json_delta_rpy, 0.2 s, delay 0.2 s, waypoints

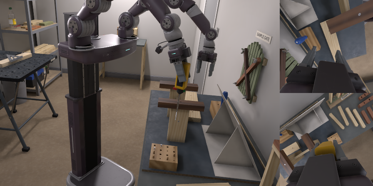R 613 -137 1248, 38 5 -92, 14 -99 1, 46. L 536 321 1134, 0 -2 -100, -100 7 0, 66. Base. Camera 983 -997 1572, -51 76 -41, 81 58 6

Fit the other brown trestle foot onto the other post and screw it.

{"right": {"position": {"x": -26.6, "y": 89.2, "z": 57.6}, "rotation": {"roll": 0.3, "pitch": 0.0, "yaw": 12.1}, "grip": 0.39}, "left": {"position": {"x": 0.4, "y": -0.3, "z": -0.2}}, "base": {"forward": 0.2, "left": -0.1, "turn_left": 0.0}}
